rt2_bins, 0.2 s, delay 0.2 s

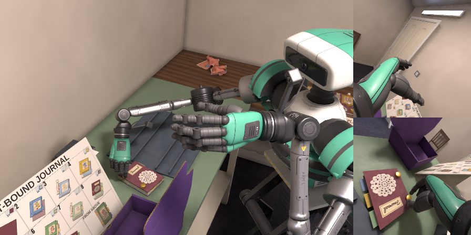R 568 -275 50, 1 1 -100, 23 97 1, 6, tips 15 32 124, 16 62 125, 6 44 74, -10 40 66, -21 39 59. L 500 179 610, 73 -67 -11, -68 -70 -22, 96, tips 15 12 123, 21 -106 124, 4 -106 125, -13 -107 122, -28 -104 102. Base. Camera 708 705 979, -27 -79 -56, -96 28 6

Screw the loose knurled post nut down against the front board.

0 128 128 128 128 128 128 255 129 130 128 129 125 128 128 128 127 127 128 128 128 128 128 128 128 128 128 128 128 0 128 128 128 128 128 128 128 128 128 128 128 128 128 128 128 128 128 128
